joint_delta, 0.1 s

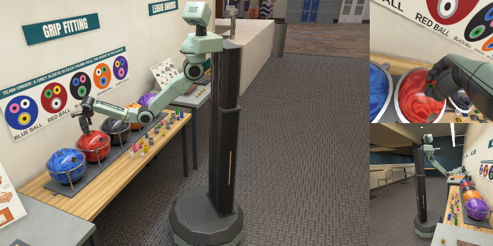R joints 12 42 73 -29 -95 54, 751 -227 241, 1 5 -100, 30 -95 -4, 26, tips 20 33 149, 31 71 150, 8 85 150, -13 49 76. Torso joints 660. Base. Camera 552 1426 1100, -24 -85 -48, -96 29 -4

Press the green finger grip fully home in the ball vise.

R512496509504501489501t500500500i500506499m500497500r500500503 B500500500
